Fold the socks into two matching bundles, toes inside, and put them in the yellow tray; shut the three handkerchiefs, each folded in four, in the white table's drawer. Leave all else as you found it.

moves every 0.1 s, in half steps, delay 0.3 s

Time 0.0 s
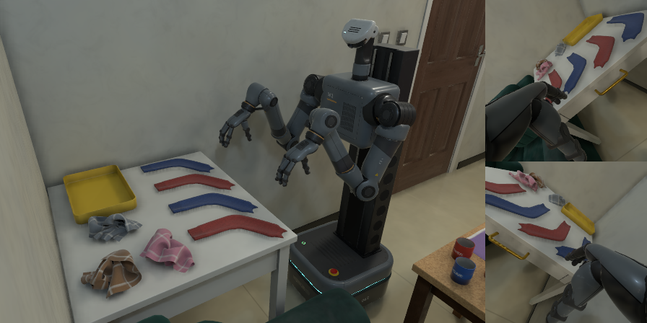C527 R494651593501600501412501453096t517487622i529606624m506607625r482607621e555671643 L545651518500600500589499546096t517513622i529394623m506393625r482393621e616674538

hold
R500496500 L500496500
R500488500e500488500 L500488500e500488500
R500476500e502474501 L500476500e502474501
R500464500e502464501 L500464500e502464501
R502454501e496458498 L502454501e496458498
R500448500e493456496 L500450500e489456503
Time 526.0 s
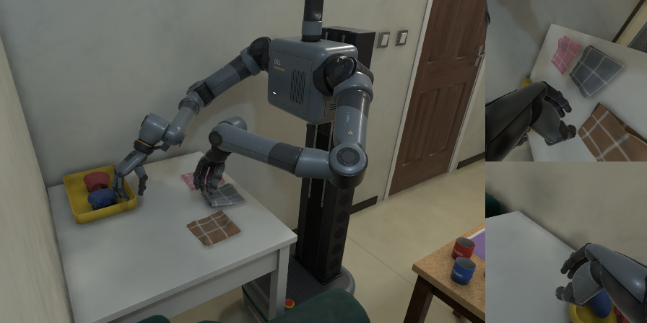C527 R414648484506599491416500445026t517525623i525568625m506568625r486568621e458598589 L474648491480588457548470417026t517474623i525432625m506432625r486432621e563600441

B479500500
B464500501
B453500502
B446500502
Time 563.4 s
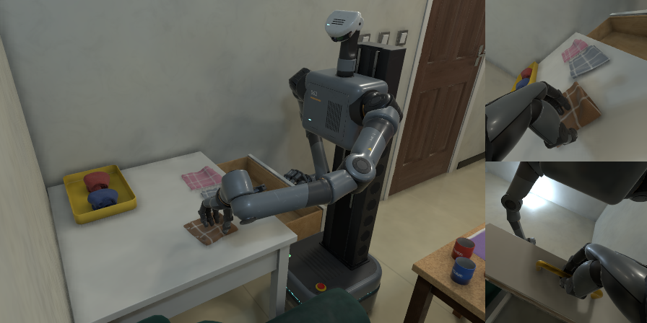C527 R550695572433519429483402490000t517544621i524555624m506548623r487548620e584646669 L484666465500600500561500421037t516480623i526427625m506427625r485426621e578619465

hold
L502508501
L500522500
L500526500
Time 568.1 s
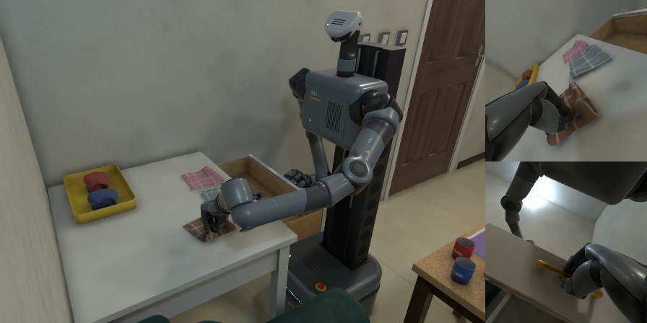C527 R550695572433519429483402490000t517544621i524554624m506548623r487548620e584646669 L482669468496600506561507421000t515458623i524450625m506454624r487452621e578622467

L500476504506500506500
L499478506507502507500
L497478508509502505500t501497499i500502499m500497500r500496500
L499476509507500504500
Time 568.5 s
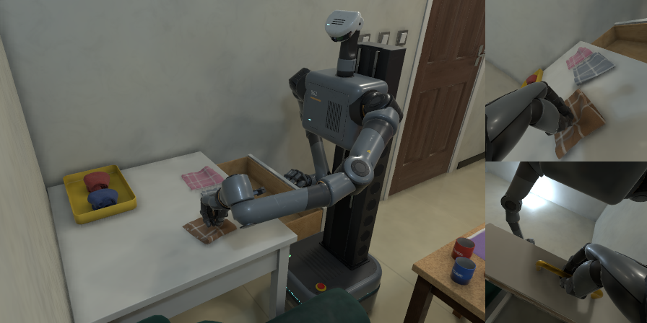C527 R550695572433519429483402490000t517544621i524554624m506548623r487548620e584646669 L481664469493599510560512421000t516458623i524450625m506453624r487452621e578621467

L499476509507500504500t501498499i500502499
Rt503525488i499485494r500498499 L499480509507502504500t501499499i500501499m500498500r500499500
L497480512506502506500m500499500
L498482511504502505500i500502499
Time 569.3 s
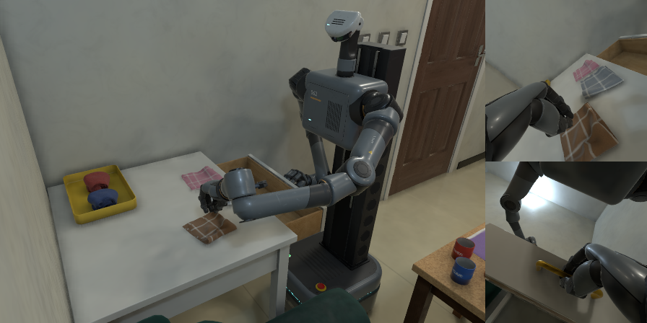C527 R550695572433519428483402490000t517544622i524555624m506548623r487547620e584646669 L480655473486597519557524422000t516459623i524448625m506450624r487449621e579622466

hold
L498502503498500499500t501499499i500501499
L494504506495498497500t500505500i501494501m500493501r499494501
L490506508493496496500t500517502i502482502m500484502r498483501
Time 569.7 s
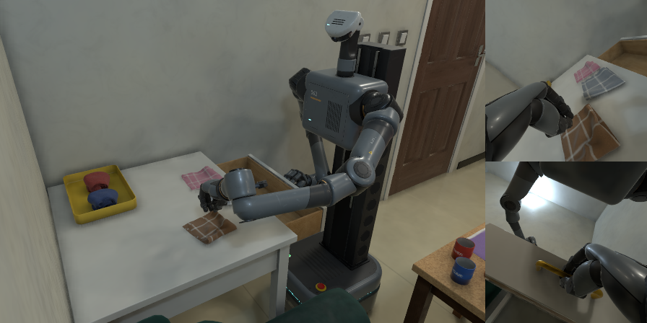C527 R550695572433519428483402490000t517544622i524555624m506548623r487548620e584646669 L480655473485597521557525422000t516459623i524448625m506450624r487449621e579622466

L488508509492496497500t500524501i502479501m500479501r498478500
L488510509490496496500t500521501i502480500m500480500r499484500
L489512510491496495500i501488499m500487499r499490499
L489512510491494495500r499494500
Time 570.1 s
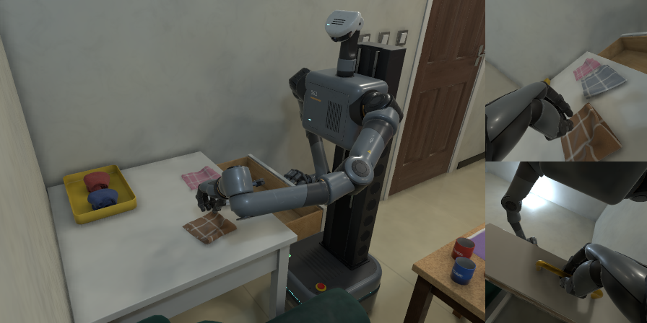C527 R550695572433519428483402490000t517544622i524555624m506548623r487548620e584646669 L477656475487598516560520422020t516472624i525434626m506436626r486435622e577621467

L490514508489494495500
L494516506489496495500t501500500i500500499r500498500
L495516504490496494500
L496518502491496495500
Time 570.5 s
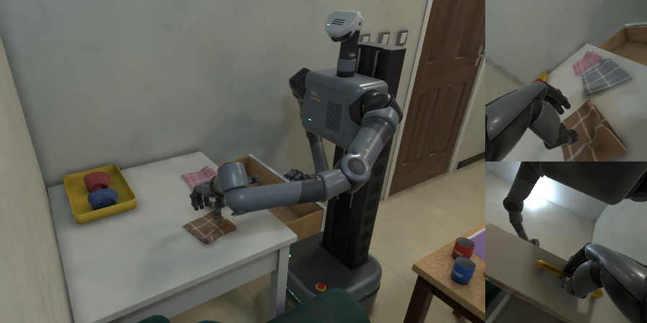C527 R550695572433519428483402490000t517544622i524555624m506548623r487548620e584646669 L475659476491599508563512423045t516484624i526423625m506423625r485424621e576620468

L499518502493498496500
L501518503493498496500
L499516502495500497500
L500514500497500498500
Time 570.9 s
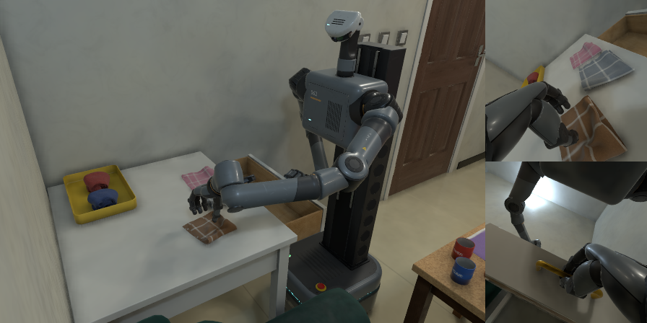C527 R550695572433519428483402490000t517544622i524555624m506548623r487548620e584646669 L474664477495600501565504424044t517484624i526423624m506423625r485423621e574620468

L502510501497500498500
hold
hold
L500500500
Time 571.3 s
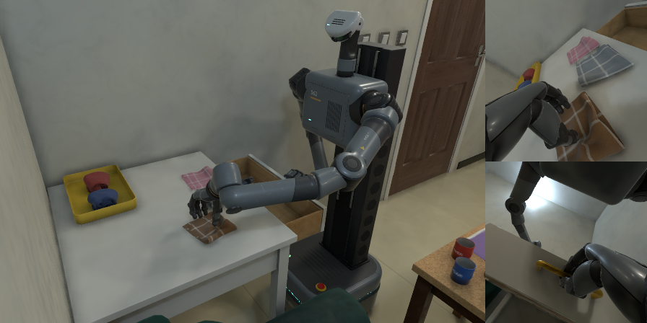C527 R550695572433519428483402490000t517544622i524555624m506548623r487548620e584646669 L474667476497600498566500425044t517484624i526423624m506423625r485423621e574620469

hold
L502502501
L502514501
L500526500
L500520500
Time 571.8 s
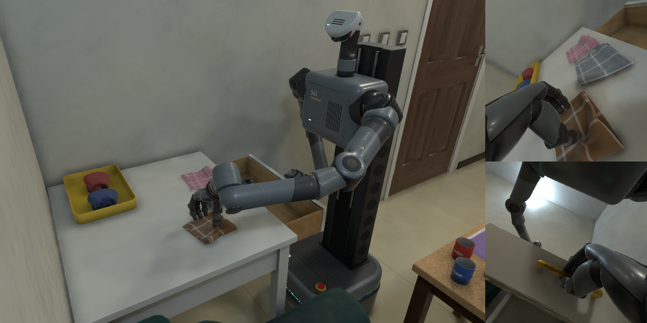C527 R550695572433519428483402490000t517544622i524555624m506548623r487548620e584646669 L474667477498600498565500424044t517484624i526423624m506423625r485423621e573620469

hold
L503502499i500500501
hold
hold
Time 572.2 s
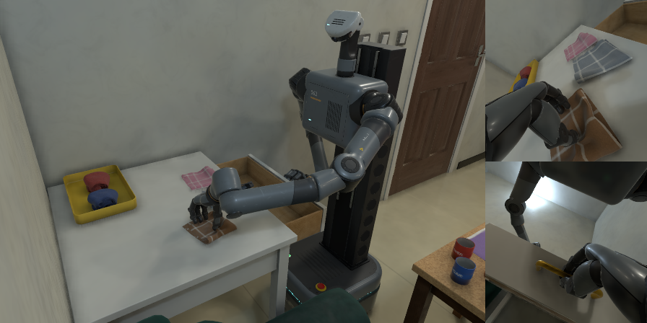C527 R550695572433519428483402490000t517544622i524555624m506548623r487548620e584646669 L474671477498600498565500424044t517484624i526423624m506423625r485423621e573621470

hold
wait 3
L505502496
L511502490498502499500
L519504484499504497500
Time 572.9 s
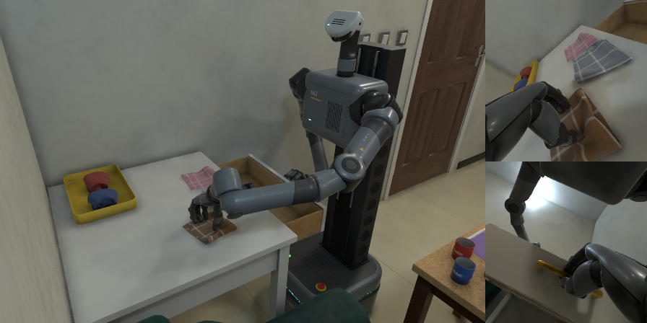C527 R550695572433519428483402490000t517544622i524555624m506548623r487548620e584646669 L474671477497600498565500424044t517484624i526423625m506423625r485423621e573621470

L528504477501506498500
L533504473500506500500
L535502470498506499500
L536502473498506499500
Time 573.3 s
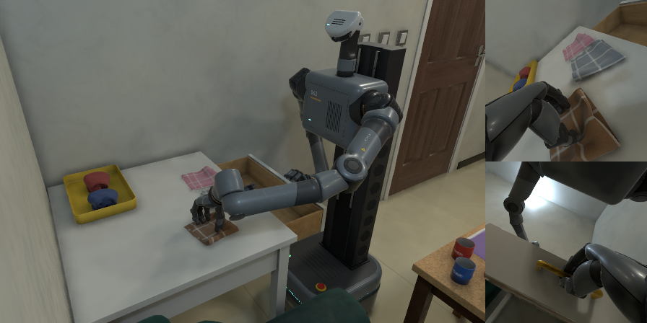C527 R550695572433519428483402490000t517544622i524555624m506548623r487548620e584646669 L478671474498600498563500423044t517484624i526422625m506423625r485423621e576621468

L536504473500506500500i500502499
L534504472500506500500
Rt504526486i499483492 L535504470499506497500
L534502472499506497500
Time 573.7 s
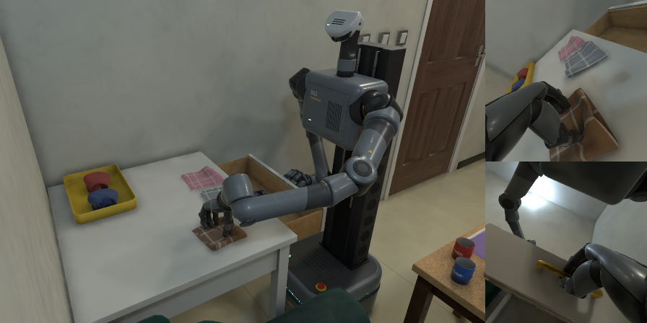C527 R550695572433519428483402490000t517544622i524555624m506548623r487548620e584646669 L485671468497600498560501420044t517484624i526422625m506423625r485423621e581622465

L534502472498506499500
L536502473498506499500
L536502473500506500500
L534502472500506500500
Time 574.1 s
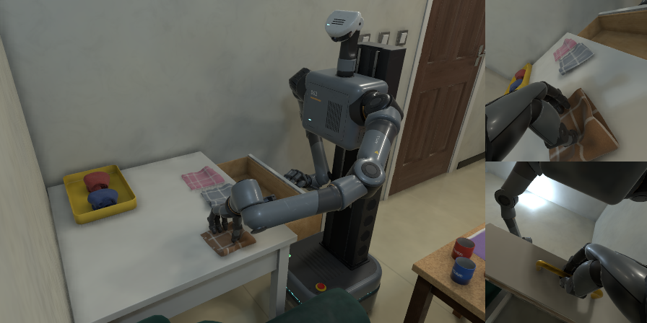C527 R550695572433519428483402490000t517544622i524554624m506548623r487548620e584646669 L492671462497600498556500417044t517484624i526423624m506423625r485423621e586622462

L534502472501506498500i500501501
L532502475499506497500
L523502481498504499500
L516504489i500502500
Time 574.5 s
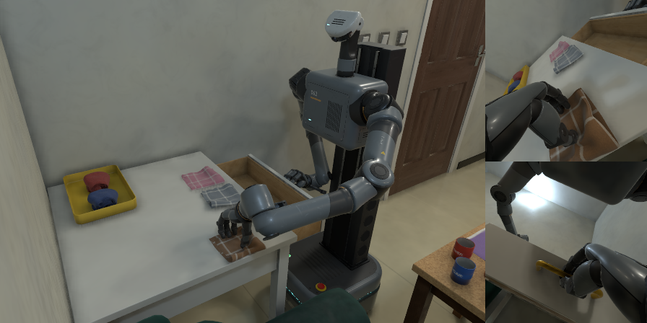C527 R550695572433519428483402490000t517544622i524554624m506548623r487548620e584646669 L499671456497600499552501415044t517484624i526423624m506423625r485423621e591621460

L509504494
hold
hold
hold
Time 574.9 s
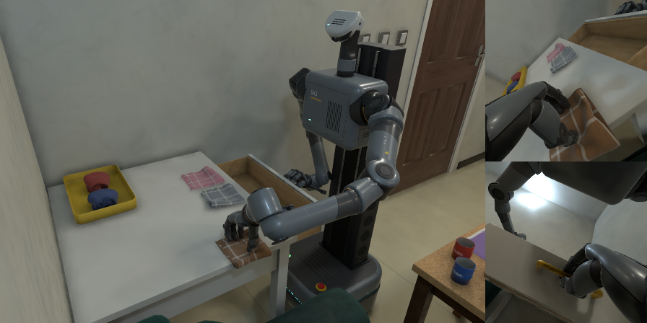C527 R550695572433519428483402490000t517544622i524554624m506548623r487548620e584646669 L502671453497600498551500414044t517484624i526423625m506423625r485423621e593621459

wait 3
Li500502500
hold
Li500502499
L504504498
L506502494
L504502493
L503502495500502500500
hold
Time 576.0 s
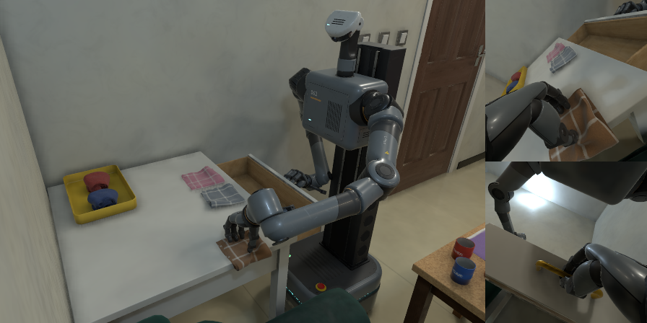C527 R550695572433519428483402490000t517544622i524554624m506548623r487548620e584646669 L503671452497600498551500414043t517484624i526424624m506423625r485423621e593621459

Li500501501
hold
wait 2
Li500499500
L500500500500500500500m500499500r500499500
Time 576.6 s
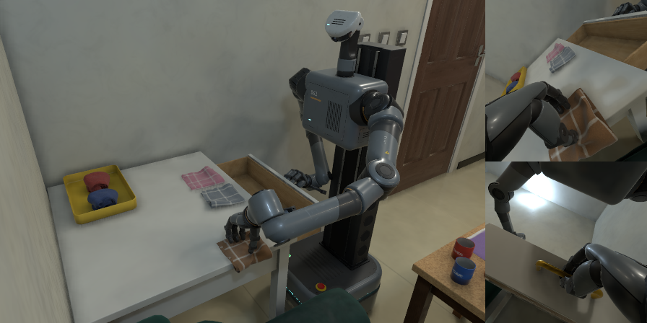C527 R550695572433519428483402490000t517544622i524554624m506548623r487548620e584646669 L503671452497600499550500413043t517484624i526424625m506423625r485423621e593621459

L501492498501500503500t500504500i501495500m500496500r500496500
L503482499501498506500i501494500
L505470496503498511500i500495500
L509462494507498519500i500499500r500498500
L510464487512496526500
L512472481513496529500
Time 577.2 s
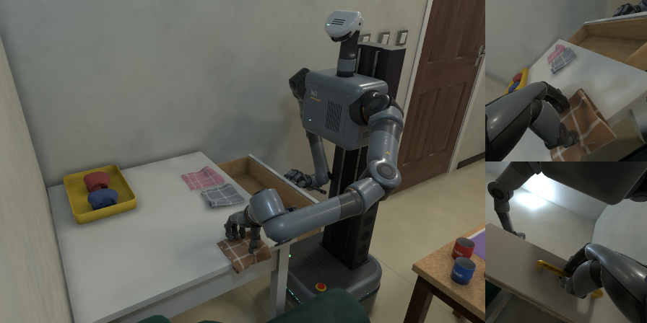C527 R550695572433519428483402490000t517544622i524554624m506548623r487548620e584646669 L503669451495600499551502414049t517486624i527420625m506420625r484420621e594621459

L512478477514496530500
L511484474514496530500
L513488471514496530500
L515492472515496528500
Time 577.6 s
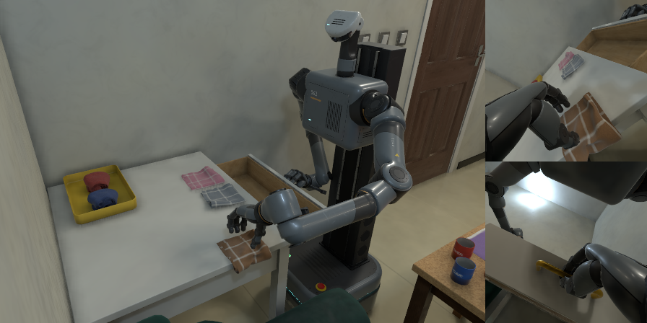C527 R550695572433519428483402490000t517544622i524554624m506548623r487548620e584646669 L504662449477597506551517416052t517487624i527419625m506419625r484419621e602623458

L517498473514494527500
L517504476514492527500
L517510476516490527500
L517514476516490527500
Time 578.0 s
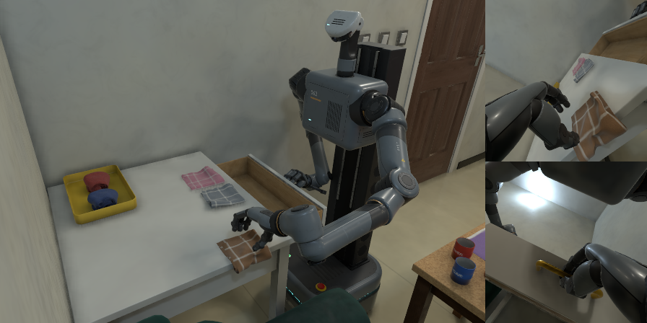C527 R550695572433519428483402490000t517544622i524554624m506548623r487548620e584646669 L506658443456588516548538421052t517487624i527419625m506419625r484419621e607628459

L519516477516490527500
L518520478516490527500
L515524483516490527500
L511528490518488525500
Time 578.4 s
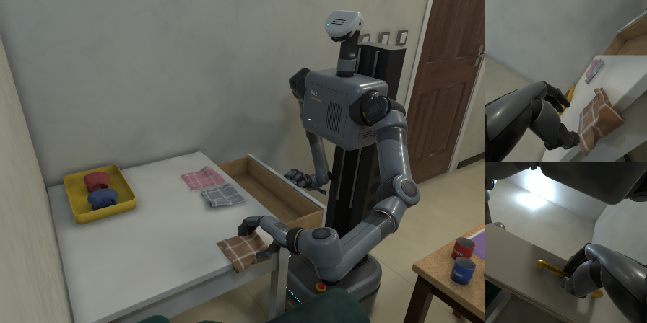C527 R550695572433519428483402490000t517544622i524554624m506548623r487548620e584646669 L509660437437575522543556430052t517487624i527419625m506419625r484419621e611635463

L508538495516488524500
L503550499515488521500
L497548508513490517500
L492538516510492514500
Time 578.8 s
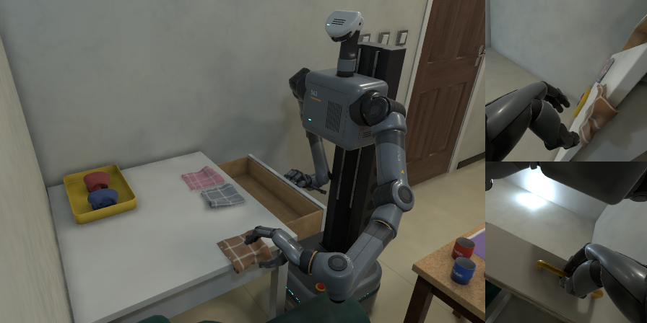C527 R550695572433519428483402490000t517544622i524554624m506548623r487548620e584646669 L512664434422558525535573442052t517487624i527419625m506419625r484419621e611642469

L485524528506494509500
L476512539
L478502540
L483500532500500500500
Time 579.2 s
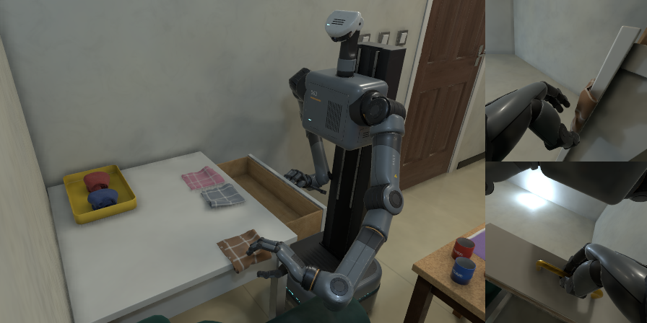C527 R550695572433519428483402490000t517544622i524554624m506548623r487548620e584646669 L511673435413544523529583452052t517487624i527419625m506419625r484419621e607648475

L491498518
hold
hold
Lt500498500i500501500m500501500r500501500
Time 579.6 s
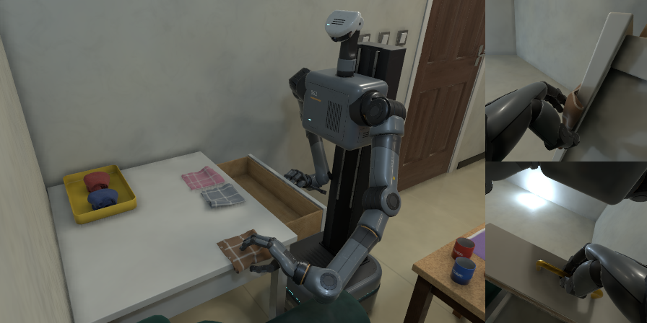C527 R550695572433519428483402490000t517544622i524554624m506548623r487548620e584646669 L507675443412542523528584453052t517487624i527419625m506419625r484419621e608651479

L499500502t500494500i500505500m500505500r500505500
L497500505
L498498503i500505500m500505500r500505500
L503494499t500496500i499506500m500505500r500505500
L504494498t500501500i499506500m500505500r500505500
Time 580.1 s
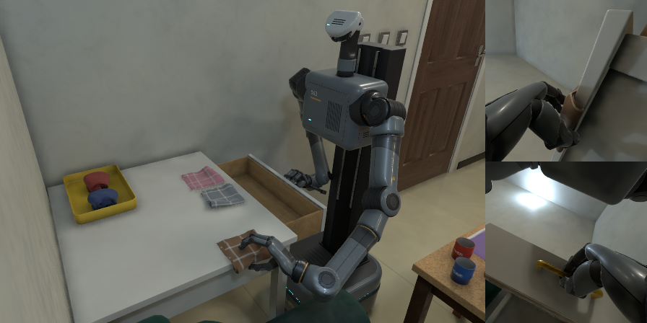C527 R550695572433519428483402490000t517544622i524554624m506548623r487548620e584646669 L506675444412542523528584453046t517485624i526422625m506422625r485421621e608652479

L502494497i499506500m500505500r500505500
L502494497i499506500m500505500r500505500
Rt505526487 L502494497i499506500m500505500r500505500
L504494498i499506500m500505500r500505500
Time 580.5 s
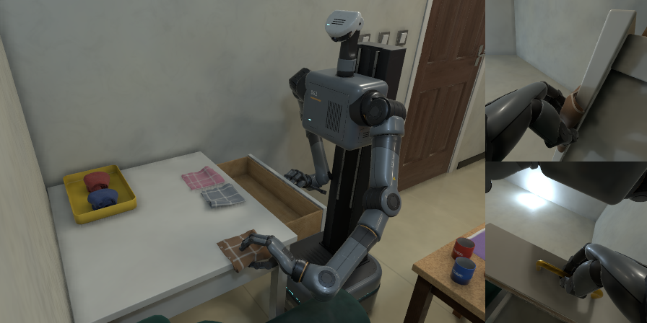C527 R550695572433519428483402490000t517544622i524554624m506548623r487548620e584646669 L506674444412542523528584453037t517482624i526429625m506428625r485427621e608652479

L504494498i499506500m500505500r500506500
L502494497i499506500m500505500r500506500
L502494497i499507500m500505500r500506500
L502494497i499507500m500505500r501506500
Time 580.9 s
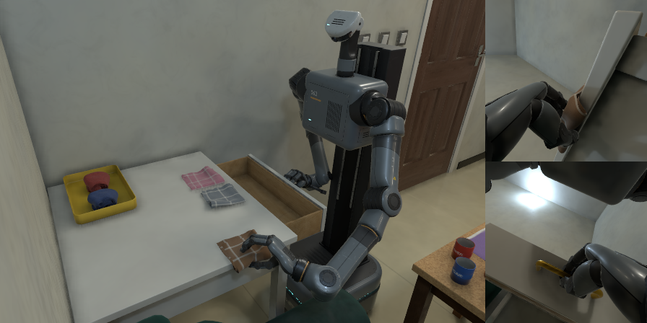C527 R550695572433519428483402490000t517544622i524554624m506547623r487548620e584646669 L506673443412542523528584453032t517484624i525436625m506434625r486433621e609652479

L504494498i499507500m500505500r501506500
L504494498i499507500m500505500r501506500
L503494495i499507499m500505500r501506500
L502494497i499506499m500505500r501506500
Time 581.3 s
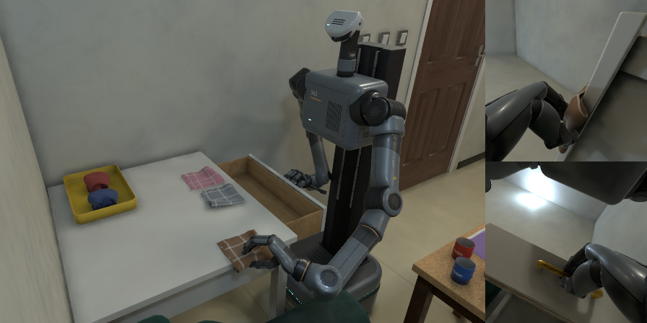C527 R550695572433519428483402490000t517544622i524554624m506547623r487548620e584646669 L507672442412542523528584453025t517484624i524443625m506440625r486440621e609651478

L502494497m500506500r501506500
Li500502499m500506500r501506499
L501496498m500506500
Lt500489499i500501500m500501499
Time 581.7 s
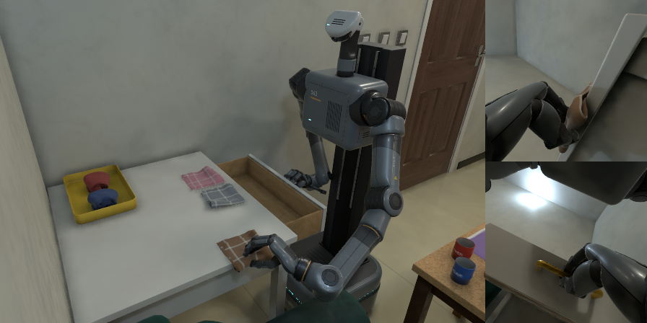C527 R550695572433519428483402490000t517544622i524554624m506547623r487548620e584646669 L507671441412542523528584453018t517484624i524452624m506447625r487448622e609651478

L502498501t501481497i500505498m500502498
Lt502474495i499510496m500504497
Lt502480495i499510496m500505498
hold
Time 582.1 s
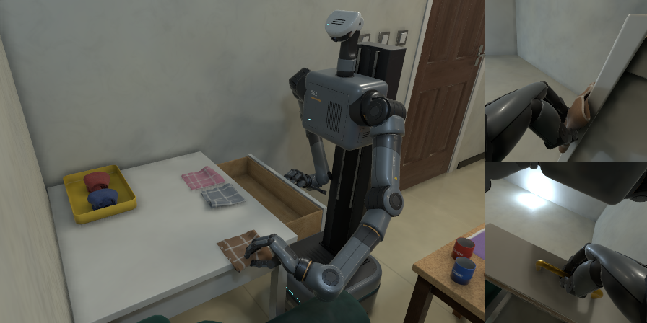C527 R550695572433519428483402490000t517544622i524554624m506547623r487548620e584646669 L507671441412542523528584453007t517476623i523453624m506451624r487452621e609651478

Lt501484495m500506498
Lt502483495
L499492502498500499500
L498480503493502496500t502482495
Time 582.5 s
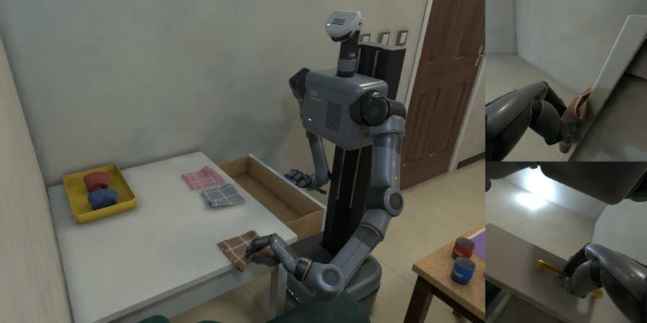C527 R550695572433519428483402490000t517544622i524554624m506547623r487548620e584646669 L507670441412542523528584453001t517471623i523454623m506453624r487452621e609651478

L499464506488502493500e518496494
L495450511486502489500
L495444516484504488500
L493444519483506485500
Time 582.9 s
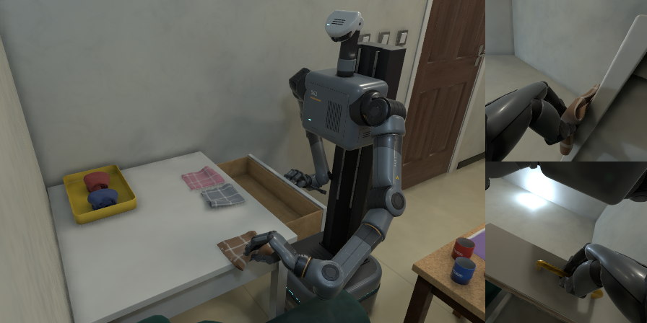C527 R550695572433519428483402490000t517544622i524554624m506547623r487548620e584646669 L507666442414546521530581449000t517470623i523454623m506453624r487452621e612650477

L494446522483504482500
L494446525483504482500
L497450528482506484500
L495452530482506484500
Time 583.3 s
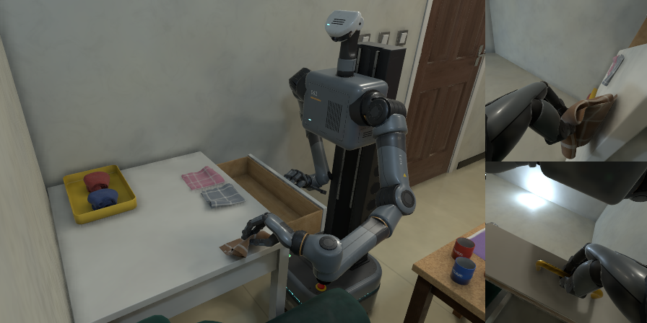C527 R550695572433519428483402490000t517544622i524554624m506547623r487548620e584646669 L505655445421558517538569438000t517470623i523454623m506453624r487453621e617646472

L494458532484506483500
L495464535484506483500
L499472539484504483500
L504474547488504485500
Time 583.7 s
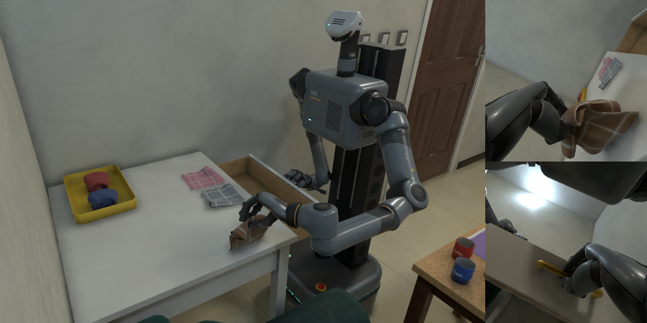C527 R550695572433519428483402490000t517544622i524554624m506547623r487548620e584646669 L504646452430570512543555428000t517470623i523454623m506453624r487453621e620638465

L511480551491504488500
L515482552493502489500
L518486551493502489500
L521488550493504489500e516484493
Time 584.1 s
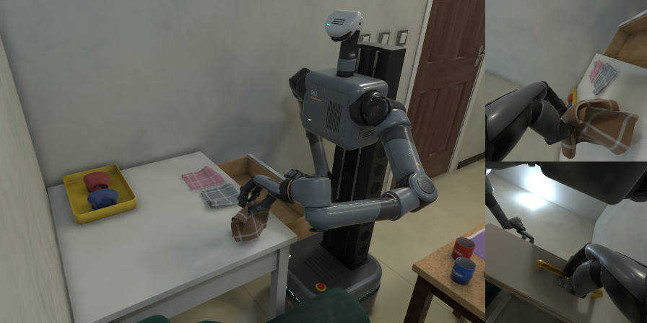C527 R550695572433519428483402490000t517544622i524554624m506547623r487548620e584646669 L505640461439579506546542422000t517470623i523454623m506453624r487453621e623631461

L521488550495504490500
L520490552494502491500
L520492552494502491500
L520494552495502490500
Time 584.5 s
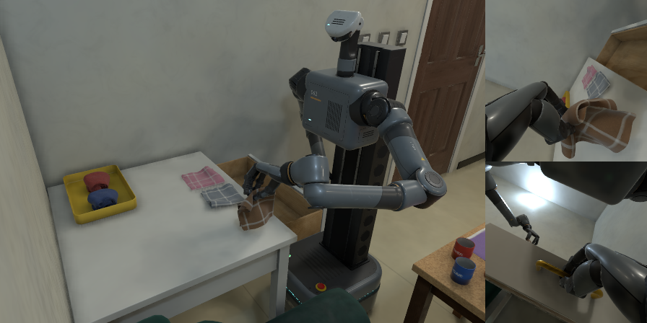C527 R550695572433519428483402490000t517544622i524554624m506547623r487548620e584646669 L510638472446584503548534419000t517470623i523454623m506453624r487453621e627626459

L519494554495502490500
L516496554495502492500
L514500553497502493500
L514502553497502493500
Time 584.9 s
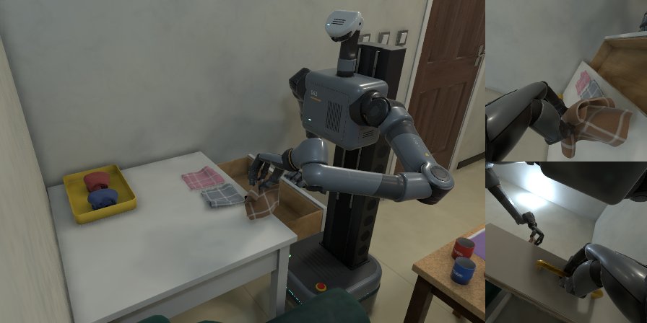C527 R550695572433519428483402490000t517544622i524554624m506547623r487548620e584646669 L514637484453588499550526417000t517470623i523454623m506453624r487453621e629621457

L514500553499502494500
L513500555499502494500
L513502555499502494500
L511504554499500494500
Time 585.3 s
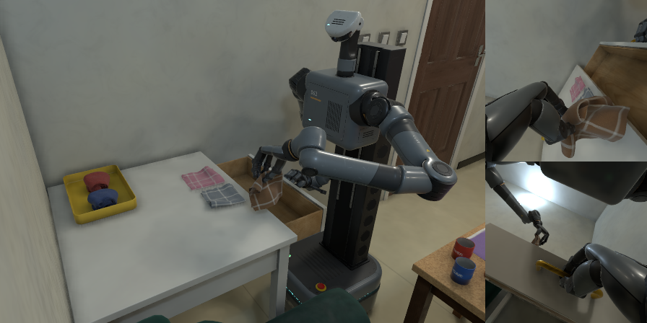C527 R550695572433519428483402490000t517544622i524554624m506547623r487548620e584646669 L517637494456590497550522416000t517470623i523454623m506453624r487453621e629619456

L511504554499500494500
L511504554
L511506554498502496500
L511508554499502494500
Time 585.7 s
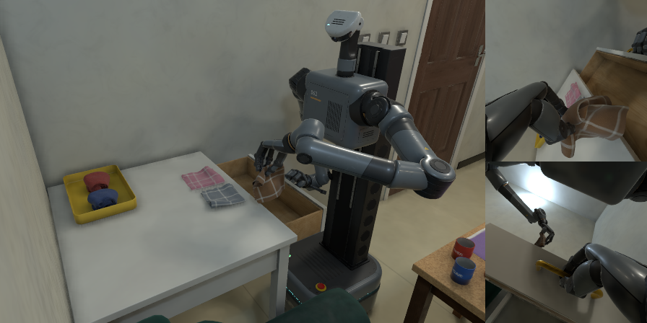C527 R550695572433519429483402490000t517544622i524554624m506547623r487548620e584646669 L520638507461592496550518416000t517470623i523454623m506453624r487453621e626616455

L510510556499502494500
L509510555499500494500
L509510555499500494500
L509512555499502494500
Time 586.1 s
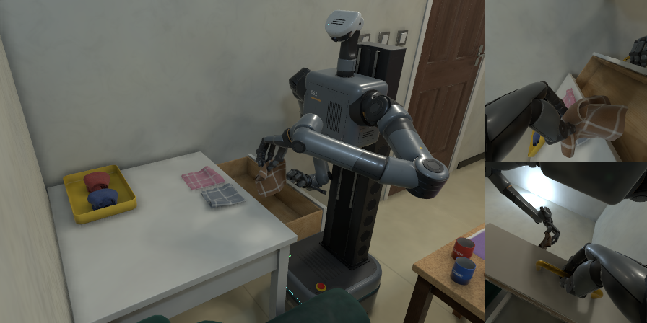C527 R550695572433519428483402490000t517544622i524554624m506547623r487548620e584646669 L522640518464593495550515415000t517470623i523454623m506453624r487453621e622616454

L509514555
L508516552498500496500
L506514544498500496500
L505510534499500497500
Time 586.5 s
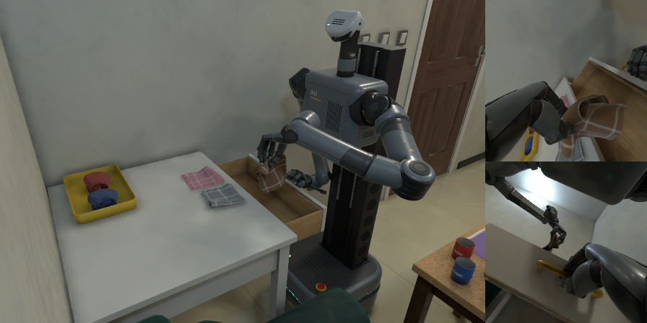C527 R550695572433519429483402490000t517544622i524554624m506547623r487548620e584646669 L523643530467594494550512414000t517470623i523454623m506453624r487453621e614617454

L504504521
hold
hold
L501500498
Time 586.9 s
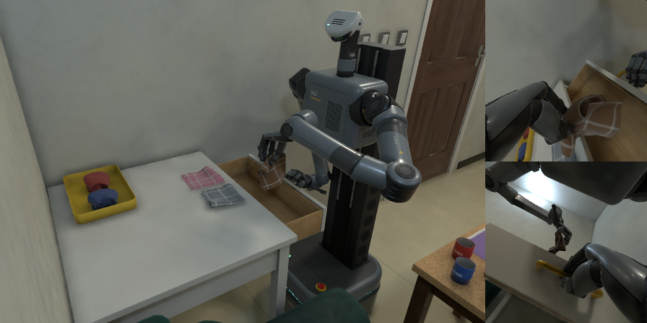C527 R550695572433519428483402490000t517544622i524554624m506547623r487548620e584646669 L525645538469595493551510414000t517470623i523454623m506453624r487453621e605620456

Rt505527485i499484493
hold
hold
hold
hold
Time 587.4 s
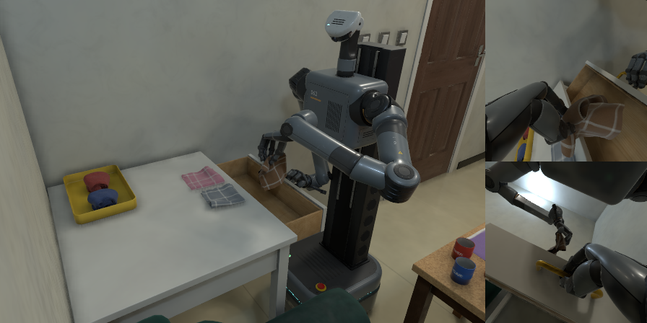C527 R550695572433519428483402490000t517544622i524554624m506547623r487548620e584646669 L525645538469595493551510414000t517470623i523454623m506453624r487453621e606620456

L496502507
L491506515
L486510522502500501500
L481514526503500502500
R504496500 L480518528505502503500
